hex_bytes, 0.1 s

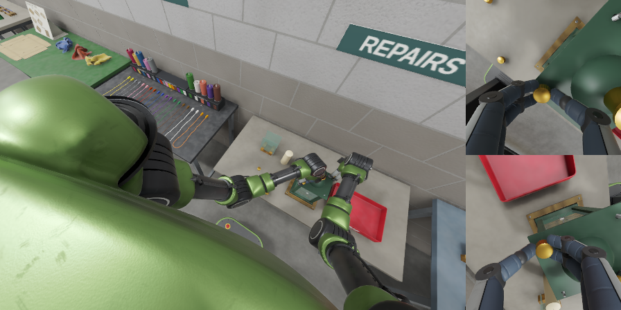R 558 813 314, -6 100 -6, -73 -8 -68, 14, tips 0 -17 144, 12 13 145, -12 15 146. L 385 815 276, -8 100 -1, 99 8 6, 14, tips 0 17 144, 12 -15 146, -12 -15 146. Base. Camera 1018, 0 88 48, 100 0 0

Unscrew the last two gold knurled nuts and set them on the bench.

800800800800800800FFD800800800800800800800800800800800800800800800FFF80083D81C8007CD8108007D9810800800800
